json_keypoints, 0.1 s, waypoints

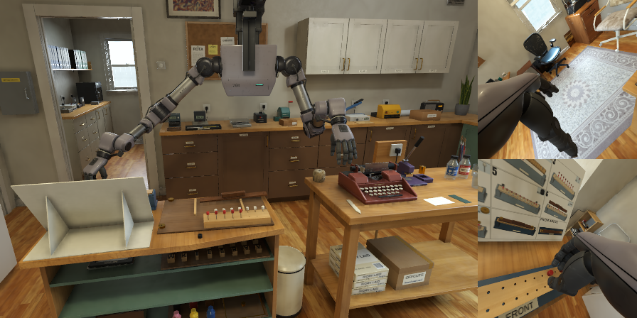R 419 -693 968, 0 2 -100, 83 -56 -1, 21, tips 15 28 124, 22 64 125, 5 64 125, -11 41 64, -27 38 58. L 488 350 1125, 0 0 -100, -100 0 0, 96, tips 15 12 123, 26 -105 124, 5 -106 125, -16 -106 122, -40 -102 103. Base. Camera 1620 -66 1478, -95 1 -30, 1 100 -1
{"right": {"points": [418.6, -695.3, 1088.2, 401.8, -681.7, 968.4, 435.4, -704.6, 968.0], "thumb": [14.7, 28.3, 124.1], "index": [21.9, 63.8, 125.5], "middle": [5.0, 64.4, 125.0], "ring": [-11.4, 40.9, 64.3], "little": [-27.2, 38.3, 58.0]}, "left": {"points": [487.9, 350.0, 1245.4, 430.1, 349.7, 1125.3, 546.1, 349.8, 1125.5], "thumb": [15.0, 12.0, 123.1], "index": [25.9, -105.4, 124.4], "middle": [5.0, -106.2, 125.3], "ring": [-16.1, -106.4, 121.7], "little": [-39.7, -102.0, 103.2]}, "base": [0.0, 0.0, 0.000]}

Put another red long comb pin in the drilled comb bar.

{"right": {"points": [414.5, -688.3, 1092.8, 399.5, -673.7, 973.0, 430.0, -698.2, 972.6], "thumb": [14.6, 30.0, 124.1], "index": [21.9, 63.9, 125.5], "middle": [5.0, 63.2, 125.2], "ring": [-11.6, 39.9, 65.1], "little": [-27.5, 38.3, 58.5]}, "left": {"points": [487.9, 350.5, 1245.5, 430.1, 350.3, 1125.4, 546.1, 350.4, 1125.6]}, "base": [-0.2, 0.4, 0.000]}
